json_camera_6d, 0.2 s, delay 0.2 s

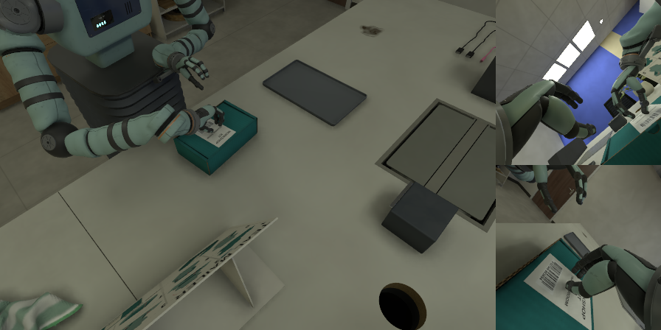R -99 -113 898, 24 37 90, 60 -78 16, 16, tips 13 27 104, 18 55 105, 3 55 105. L -138 -252 927, 67 74 -6, -28 33 90, 43, tips 13 -12 105, 18 -67 105, 3 -67 105. Base. Camera 1470, -3 -61 -79
{"right": {"position": [-0.099, -0.113, 0.898], "rotation": [-0.762, -0.499, 0.413, 0.600, -0.783, 0.161], "gripper": 0.016, "thumb": [0.013, 0.027, 0.104], "index": [0.018, 0.055, 0.105], "middle": [0.003, 0.055, 0.105]}, "left": {"position": [-0.138, -0.252, 0.927], "rotation": [-0.684, 0.587, -0.433, -0.283, 0.334, 0.899], "gripper": 0.043, "thumb": [0.013, -0.012, 0.105], "index": [0.018, -0.067, 0.105], "middle": [0.003, -0.067, 0.105]}, "base": [0.000, 0.000, 0.000]}

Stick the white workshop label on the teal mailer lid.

{"right": {"position": [-0.109, -0.130, 0.889], "rotation": [-0.762, -0.499, 0.413, 0.600, -0.785, 0.158], "gripper": 0.020, "thumb": [0.013, 0.023, 0.104], "index": [0.018, 0.055, 0.105], "middle": [0.003, 0.056, 0.105]}, "left": {"position": [-0.138, -0.252, 0.926], "rotation": [-0.684, 0.587, -0.433, -0.282, 0.334, 0.899], "gripper": 0.043, "thumb": [0.013, -0.011, 0.105], "index": [0.018, -0.067, 0.105], "middle": [0.003, -0.067, 0.105]}, "base": [0.000, 0.000, 0.000]}
